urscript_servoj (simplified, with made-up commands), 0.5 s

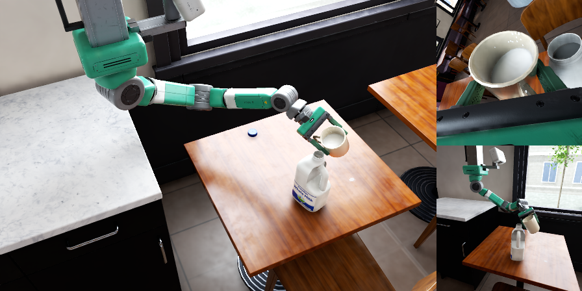R joints -20 53 64 91 -59 -46 -138, 605 -355 999, 45 -80 -41, -84 -21 -50, 80. Torso joints 114. Base. Camera -102 -1068 1969, 26 64 -72, 92 -40 -3
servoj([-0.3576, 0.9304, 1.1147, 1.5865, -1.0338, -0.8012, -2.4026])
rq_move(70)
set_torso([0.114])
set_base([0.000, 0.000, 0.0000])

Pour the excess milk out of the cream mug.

servoj([-0.3605, 0.9225, 1.1186, 1.5986, -1.0143, -0.7885, -2.3904])
rq_move(94)
